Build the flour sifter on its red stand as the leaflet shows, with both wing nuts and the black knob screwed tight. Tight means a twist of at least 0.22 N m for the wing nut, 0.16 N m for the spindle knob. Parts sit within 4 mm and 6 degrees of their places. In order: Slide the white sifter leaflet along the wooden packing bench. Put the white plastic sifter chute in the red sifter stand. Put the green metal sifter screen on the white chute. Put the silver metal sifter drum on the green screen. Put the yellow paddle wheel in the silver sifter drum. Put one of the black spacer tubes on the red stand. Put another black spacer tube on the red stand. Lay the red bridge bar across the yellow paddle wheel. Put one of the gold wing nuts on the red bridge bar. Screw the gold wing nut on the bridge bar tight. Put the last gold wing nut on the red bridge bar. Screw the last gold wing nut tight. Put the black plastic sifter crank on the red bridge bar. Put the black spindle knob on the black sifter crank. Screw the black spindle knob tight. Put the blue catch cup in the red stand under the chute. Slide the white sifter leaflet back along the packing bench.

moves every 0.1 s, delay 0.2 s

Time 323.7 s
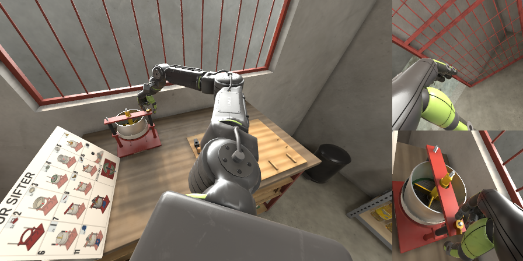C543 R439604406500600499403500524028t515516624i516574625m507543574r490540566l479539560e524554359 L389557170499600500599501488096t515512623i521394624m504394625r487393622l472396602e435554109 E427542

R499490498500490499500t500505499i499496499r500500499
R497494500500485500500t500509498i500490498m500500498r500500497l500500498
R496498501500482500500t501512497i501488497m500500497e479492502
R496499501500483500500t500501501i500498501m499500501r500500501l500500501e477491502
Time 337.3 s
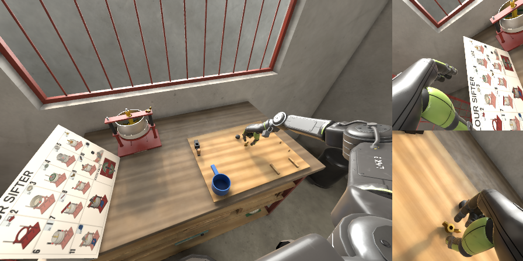C543 R574647388500600500432500574015t515526625i515568625m506544574r491540566l479539559e604565306 L389557283500600500549501413096t515512623i521394624m504394625r487393622l472396602e366554209 E481542

R499503505500498499500
R499508507500498499500
R499511506500498500500
R499511502
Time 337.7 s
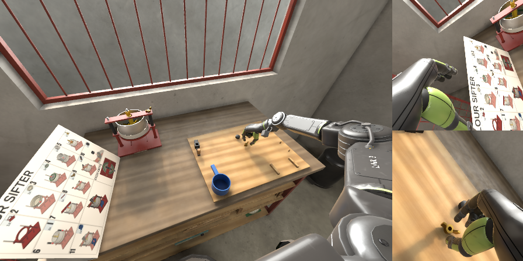C543 R574648390500600500431500572015t515526625i515568625m506544574r491540566l479539559e602566307 L389557283500600501549501413096t515512623i521394624m504394625r487393622l472396602e366554209 E481542

R500509500500499500500
R500506499
R500503499
hold
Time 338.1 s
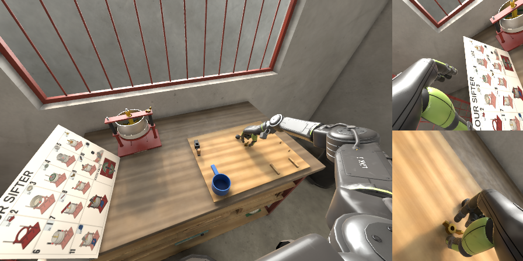C543 R574653391500600500430500571015t515526625i515568625m506544574r491540566l479539559e599570309 L389557283500600500549501413096t515512623i521394624m504394625r487393622l472396602e366554209 E481542

hold
R500499499
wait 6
R501500499i499499500
Rt500506500i500495500
R500501499
Rt500506500i501494500
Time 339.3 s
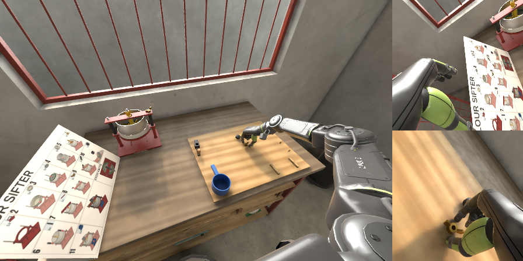C543 R574654391500600500430500571014t515526625i515568625m506544574r491540566l479539559e598571310 L389557283500600500549501413096t515512623i521394624m504394625r487393622l472396602e366554209 E481542

R501501499t500506500i501494500
Rt500506500i501493500
Rt500506499i501492499
Rt500504498i500494498
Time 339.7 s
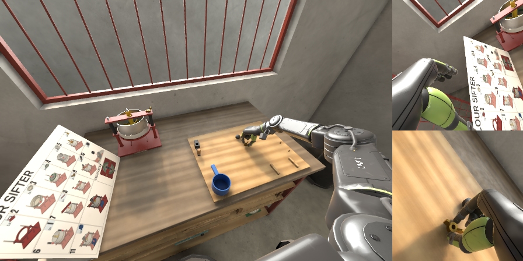C543 R574654391500600500430500571006t515533625i515564626m506544574r491540566l479539559e598571310 L389557283500600501549501413096t515512623i521394624m504394625r487393622l472396602e366554209 E481542

Rt501508497i501490496m500500498r499500498l500500498
Rt501512496i502486495m500500497r500500497
Ri502487496m500500497r500500497l501500497
Rm500500497r500500497
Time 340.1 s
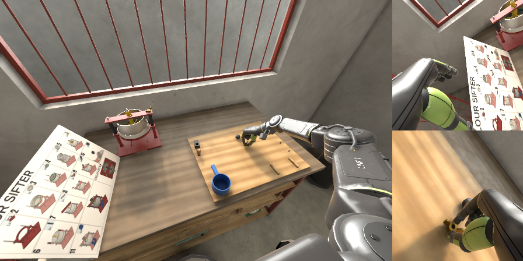C543 R574654391500600500430500571003t515535624i515561626m506544574r490540565l479539559e598571310 L389557283500600500549501413096t515512623i521394624m504394625r487393622l472396602e366554209 E481542

Rm500500497r500500497l501501498
Rm500500497r500500497l500500498
hold
Rm500500497r500500497l500500498
